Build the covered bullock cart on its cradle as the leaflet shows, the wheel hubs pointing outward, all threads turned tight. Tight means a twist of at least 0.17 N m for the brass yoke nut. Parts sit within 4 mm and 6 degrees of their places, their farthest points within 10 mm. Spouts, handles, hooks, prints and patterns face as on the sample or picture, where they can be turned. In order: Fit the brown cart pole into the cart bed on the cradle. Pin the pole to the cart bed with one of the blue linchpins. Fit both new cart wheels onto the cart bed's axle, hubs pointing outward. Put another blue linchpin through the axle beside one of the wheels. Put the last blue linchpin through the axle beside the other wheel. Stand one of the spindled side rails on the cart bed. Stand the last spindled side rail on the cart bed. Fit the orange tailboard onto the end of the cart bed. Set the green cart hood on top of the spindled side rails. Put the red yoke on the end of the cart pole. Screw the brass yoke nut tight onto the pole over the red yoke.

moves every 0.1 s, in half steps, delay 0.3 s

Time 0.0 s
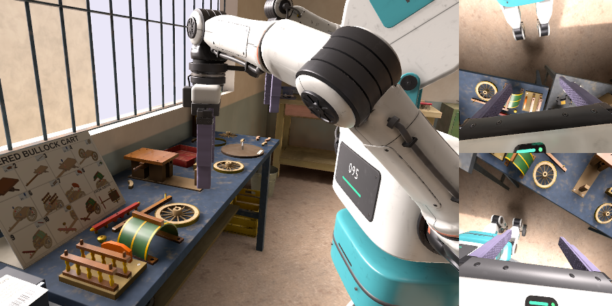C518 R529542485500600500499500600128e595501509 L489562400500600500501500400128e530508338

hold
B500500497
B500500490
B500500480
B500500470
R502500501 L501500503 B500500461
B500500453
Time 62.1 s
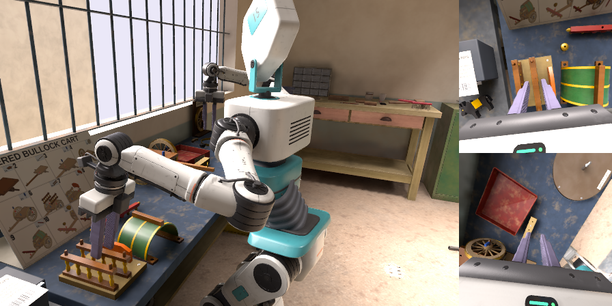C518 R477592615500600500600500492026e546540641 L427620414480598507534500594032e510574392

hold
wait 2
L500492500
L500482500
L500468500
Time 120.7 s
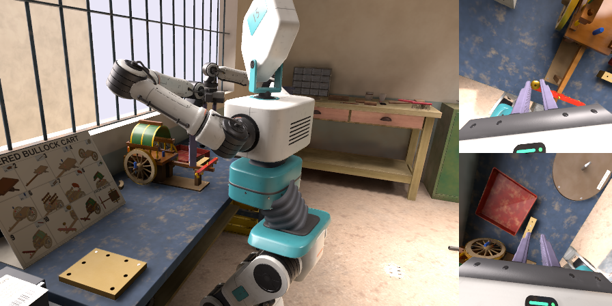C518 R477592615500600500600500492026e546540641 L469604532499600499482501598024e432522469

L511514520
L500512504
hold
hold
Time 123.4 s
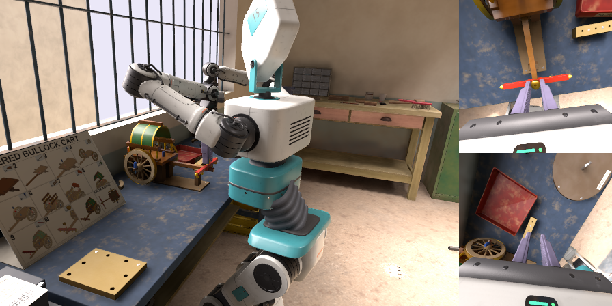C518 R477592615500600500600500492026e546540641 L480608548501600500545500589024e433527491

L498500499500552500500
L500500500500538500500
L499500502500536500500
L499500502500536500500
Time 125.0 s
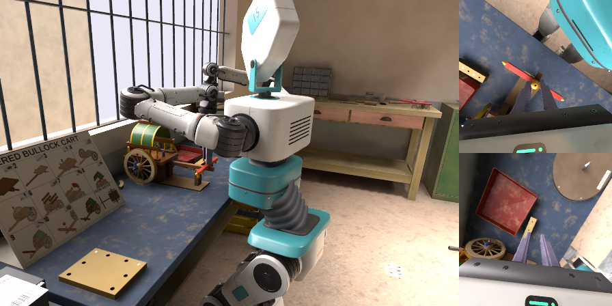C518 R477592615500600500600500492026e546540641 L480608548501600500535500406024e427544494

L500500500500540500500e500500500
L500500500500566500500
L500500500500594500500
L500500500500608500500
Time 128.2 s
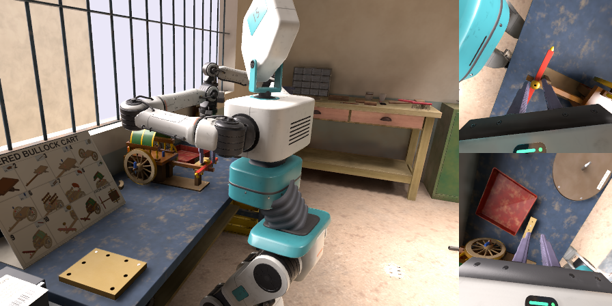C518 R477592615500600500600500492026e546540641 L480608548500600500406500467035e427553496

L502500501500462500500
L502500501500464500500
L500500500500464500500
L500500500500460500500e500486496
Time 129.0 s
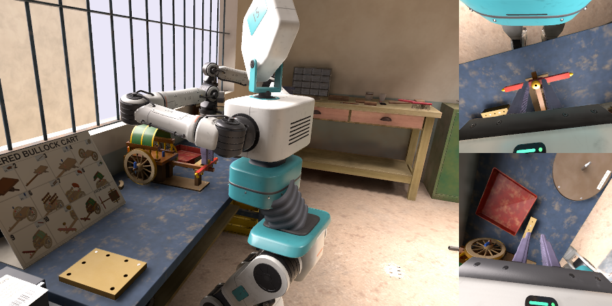C518 R477592615500600500600500492026e546540641 L480608548500600501462501407035e427548495

L500500500500462500500
L500500500500466500500
L500500500500466500500
L500500500500460500500
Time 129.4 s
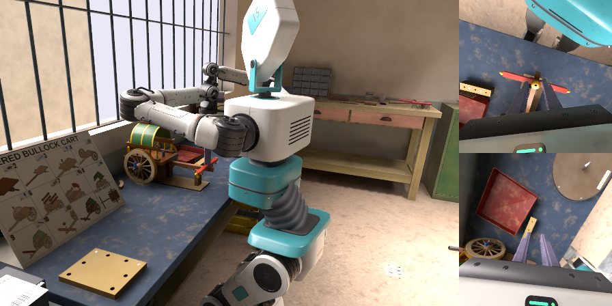C518 R477592615500600500600500492026e546540641 L480608548500600501512501401035e427546494

L500500500500434500500
L500500500500412500500e504476495
L500500500500426500500
L500498500502450501500
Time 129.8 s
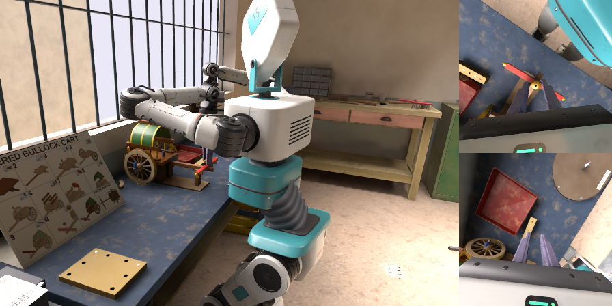C518 R477592615500600500600500492026e546540641 L480608548500600501541501409035e428544494

L500500500502462501500
L500500500500464500500
L500500500501464498500
L500500500501460498500
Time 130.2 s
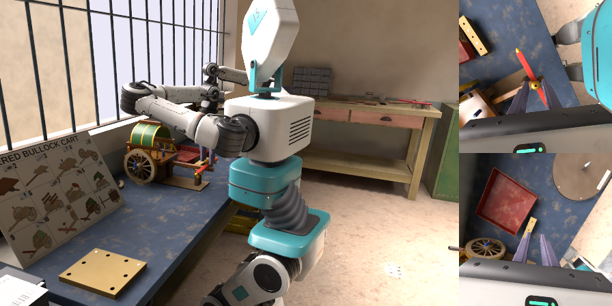C518 R477592615500600500600500492026e546540641 L480608548499600501580502440035e428540494

L498500499500436500500
L500500500500414500500
L500500500500424500500
L500500500500448500500
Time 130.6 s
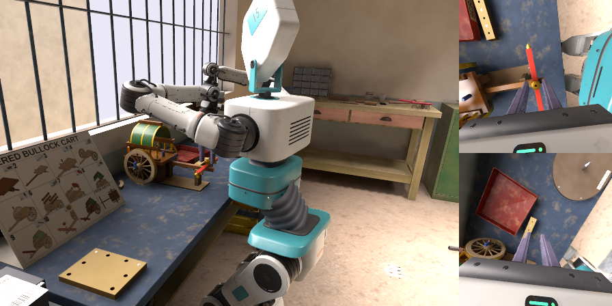C518 R477592615500600500600500492026e546540641 L480608548499600501594501467035e429539493

L500500500500462500500
L500500500500466500500
L500500500500466500500
L500500500500460500500e505484498
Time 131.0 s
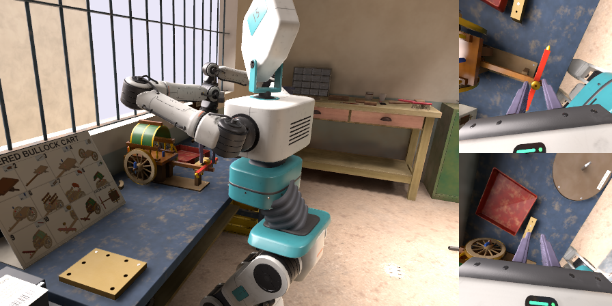C518 R477592615500600500600500492026e546540641 L480608548499600500599501517035e430536493

L500500500500434500500
L500500500501408498500
L500500500501396498500
L500500500500398500500
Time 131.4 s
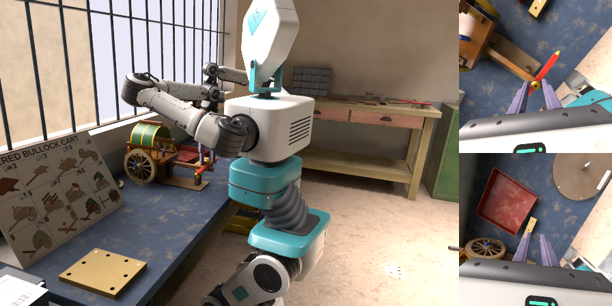C518 R477592615500600500600500492026e546540641 L480608548498600500589502546035e430534493

L500498500500422500500
L502498501500448500500
L500500500500462500500
L500502500500464500500
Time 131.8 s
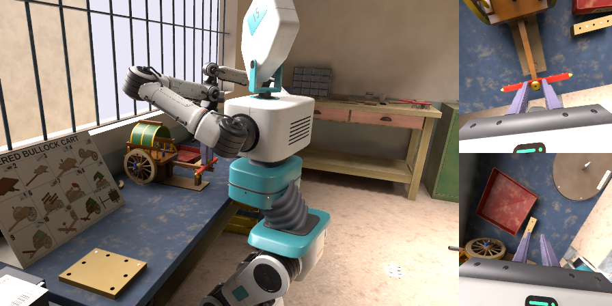C518 R477592615500600500600500492026e546540641 L480608548499600499535501594035e432529492

L501500498500464500500
L501500498500466500465e508482497
L500500500500466500500
L500500500500466500500
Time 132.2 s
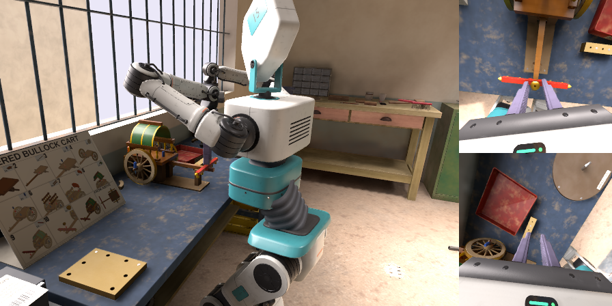C518 R477592615500600500600500492026e546540641 L480608548499600499505501600035e434526491

L500500500500464500500
L500500500500464500500
L500500500500464500500
L500500500500476500500
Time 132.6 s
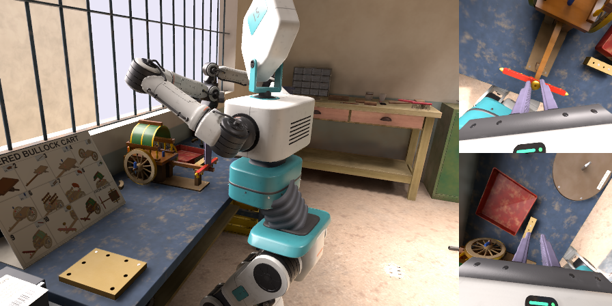C518 R477592615500600500600500492026e546540641 L480608548500600499479501598024e435523491

L500500500500526500500
L500500500500580500500
L500500500500606500500
L500500500500612500500
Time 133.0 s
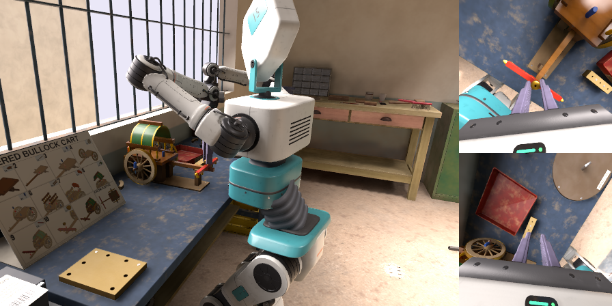C518 R477592615500600500600500492026e546540641 L480608548500600499461501592024e436521491

L499500502500612500500
L499500502500612500500
L499500502500610500500
L500500500499610502500e490522502
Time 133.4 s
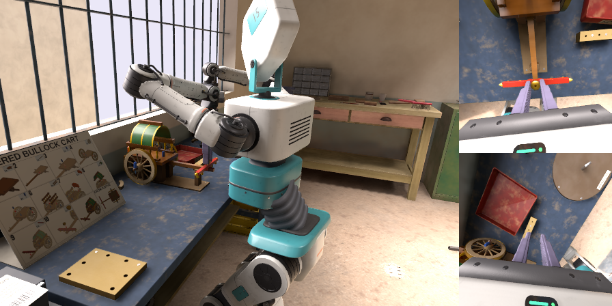C518 R477592615500600500600500492026e546540641 L480608548499600500537501593024e433527492

L498500499499612502500
L499500502500612500500
L499500502500610500500
L497500501502610501500
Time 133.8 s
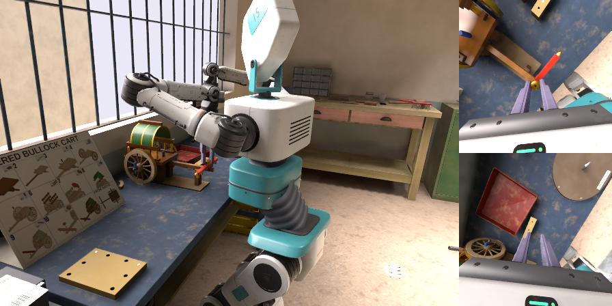C518 R477592615500600500600500492026e546540641 L480608548499600500594501535024e430534493

L498500499502612501500e496520500
L498500499499612502500
L499500502499610502500
L499500502499606502500
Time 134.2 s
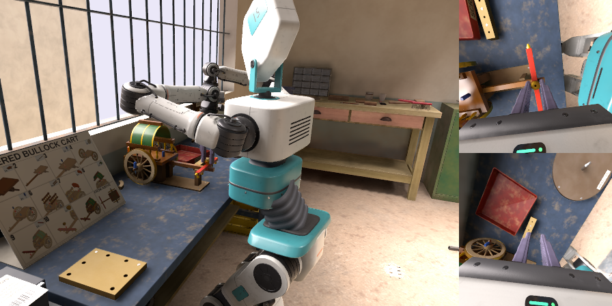C518 R477592615500600500600500492026e546540641 L480609548500600501589501454024e428540493

L497500501500580500500
L497500501500552500500
L497500501500540500500
L497500501500538500500
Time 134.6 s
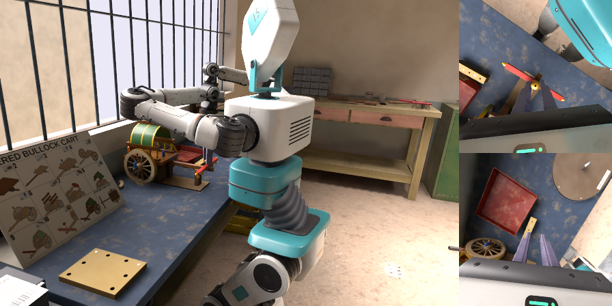C518 R477592615500600500600500492026e546540641 L480609548500600501529501404024e427545494

L497500501500536500500
L497500501500540500500e500500500
L497502501501566503500
L497502501501594503500
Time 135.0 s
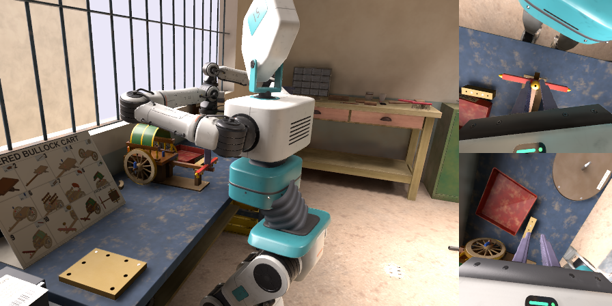C518 R477592615500600500600500492026e546540641 L480608548500600501498501400024e427547494

L497500501499608502500
L497500501499612502500
L497500501500612500500
L497500501500610500500
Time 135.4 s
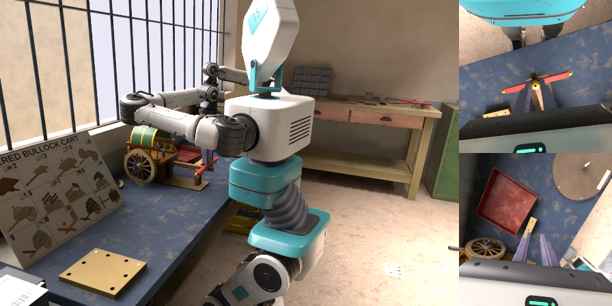C518 R477592615500600500600500492026e546540641 L480609548500600501445501416024e427549495

L498502499499610502500
L499502502499606502500e500506504
L499500502500582500500
L499500502500554500500
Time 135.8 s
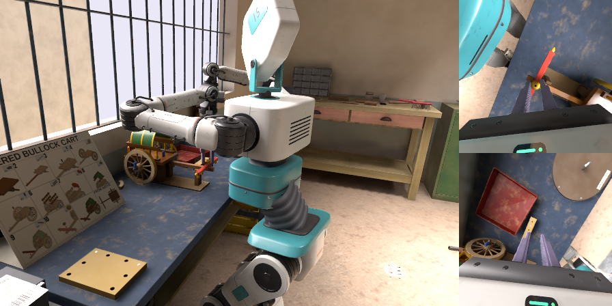C518 R477592615500600500600500492026e546540641 L480609548501600500401501484024e427554496

L498502499500538500500
L498502499500536500500
L498500499500536500500
L500500500500534500500
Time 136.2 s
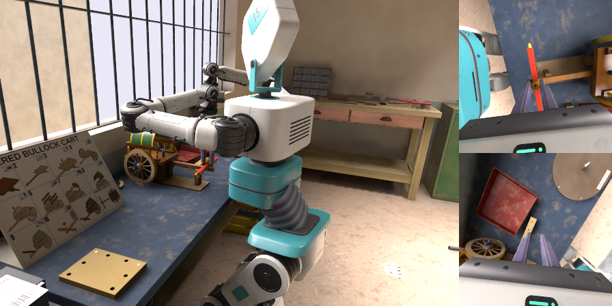C518 R477592615500600500600500492026e546540641 L480609548500600500408500538024e427555497

L499500502500522500500
hold
hold
hold
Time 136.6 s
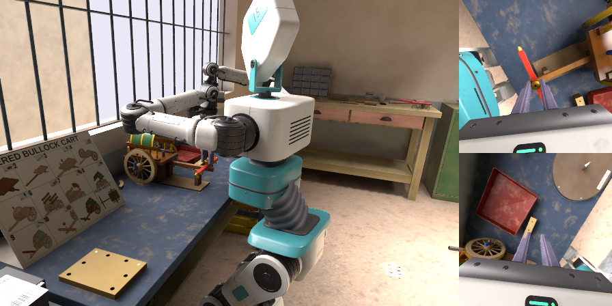C518 R477592615500600500600500492026e546540641 L480609548500600500420500560024e427556497

L498500499500498500511
hold
hold
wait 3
L502500501500476500500
